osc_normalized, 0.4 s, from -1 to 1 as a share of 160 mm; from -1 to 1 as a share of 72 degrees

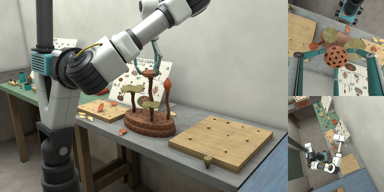R 492 -18 274, 0 0 -100, 12 99 0, 80, tips 0 -46 199, 40 24 199, -41 24 199. Base. Camera -327 -885 543, 63 71 -31, 74 -67 -4

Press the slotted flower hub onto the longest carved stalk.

[-0.001, -0.001, -0.059, 0.000, 0.000, 0.000, 0.25, 0.000, 0.000, 0.000, 0.000, 0.000, 0.000, 0.000, 0.000, 0.000, 0.000, 0.000, 0.000]
